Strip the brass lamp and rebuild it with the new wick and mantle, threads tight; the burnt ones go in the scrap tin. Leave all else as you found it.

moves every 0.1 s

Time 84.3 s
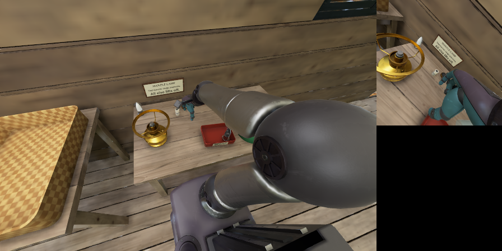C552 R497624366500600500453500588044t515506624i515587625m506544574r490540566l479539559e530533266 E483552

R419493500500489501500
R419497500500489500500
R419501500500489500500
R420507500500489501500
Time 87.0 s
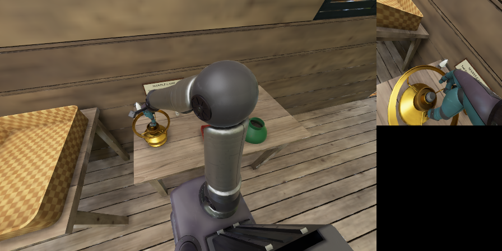C552 R447637367500600500435500576053t515501625i517594626m505545591r490540566l479539559e513536291 E483552

Rt500487498i506511499m501557535
Ri504506498m502546514
Rm502526501
hold
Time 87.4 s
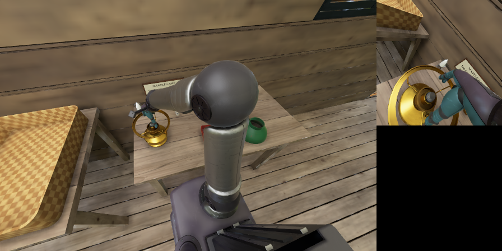C552 R447637367500600500435500576096t515489623i523603625m506603626r490540566l479539559e513536291 E483552

hold
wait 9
R501502500t500511501i500495500m500492500
R501507500t500516501i500490500m500488500
R501512500t500514500m500488500
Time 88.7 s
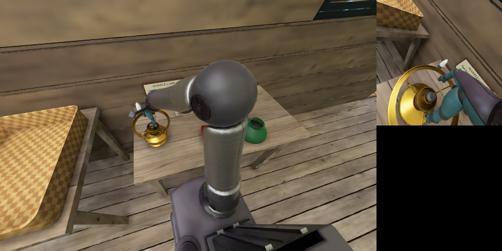C552 R447638367500600500435500576083t515499624i523595627m507598625r490540566l479539559e513536291 E483552

R501515500t500512500i501496498m500488500
R502515499t500512500i501493499m500488500
R502514499t500507500i500489500m500488500
R502511499t500505500i500488500m500495500
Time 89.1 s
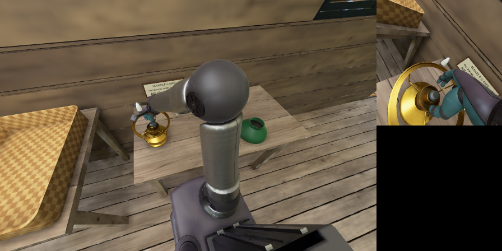C552 R447643367500600500435500576056t515513624i524585626m507583625r490540566l479539559e511537294 E483552

R501508499t500503500i500495500m500495500
Rt500499500i500500499m500499500
Rt500504500i500498500m500496500r500500499l500501499
Rt500499500i500499500m499500500r499500500l500501500
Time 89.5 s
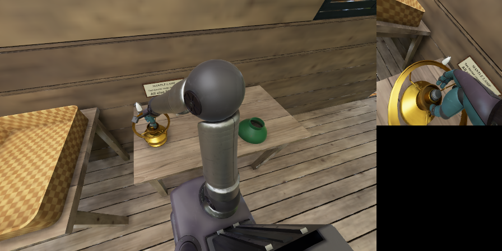C552 R447645367500600500435500576048t515516624i524579625m507578625r490540566l479539559e511537295 E483552

Rt500504500i500497500m500498500
Rt500499500i500499500m500501500r500500501l500500501
Rt501500500m501500500
Rt500499500m500501500
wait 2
R501499500500499500500t500512500i500488500m500488500
hold
